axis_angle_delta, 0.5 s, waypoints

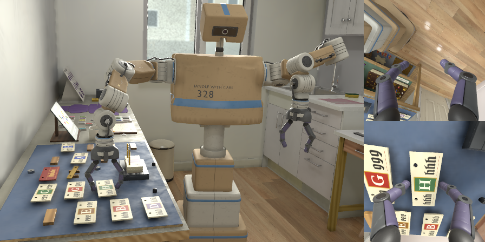R 490 -443 29, 0 0 -100, -25 97 0, 63, tips 0 -40 146, 0 39 146. L 388 246 151, 0 0 -100, 71 71 0, 68, tips 0 43 146, 0 -42 147. Base. Camera 1603 -265 518, -97 7 -22, 6 100 3

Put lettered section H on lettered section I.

right position: -0.1 0.0 -0.1; rotation: 0.11 -0.98 0.13 0.1; gripper: 4.1; thumb: 0.0 0.6 -0.1; index: 0.0 -1.0 -0.1
left position: 0.0 0.0 0.0; gripper: 6.8; thumb: 0.0 0.0 0.0; index: 0.0 -0.1 0.0
base: 0.0 0.0 0.0
